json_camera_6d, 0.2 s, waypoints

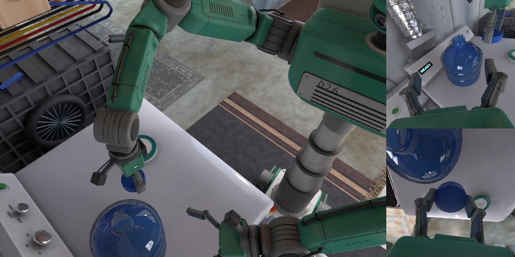R -155 132 764, -1 62 79, -63 -62 48, 58. L -17 249 645, -96 11 24, 6 -79 61, 116. Base. Camera 872, 0 -61 -79
{"right": {"position": [-0.155, 0.132, 0.764], "rotation": [-0.780, 0.488, -0.391, -0.625, -0.617, 0.478], "gripper": 0.058}, "left": {"position": [-0.017, 0.249, 0.645], "rotation": [-0.261, -0.608, -0.750, 0.064, -0.786, 0.615], "gripper": 0.116}, "base": [0.000, 0.000, 0.000]}

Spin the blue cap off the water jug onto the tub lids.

{"right": {"position": [-0.153, 0.120, 0.829], "rotation": [-0.781, 0.493, -0.385, -0.625, -0.618, 0.477], "gripper": 0.044}, "left": {"position": [0.004, 0.252, 0.629], "rotation": [-0.262, -0.607, -0.750, 0.071, -0.788, 0.612], "gripper": 0.116}, "base": [0.000, 0.000, 0.000]}
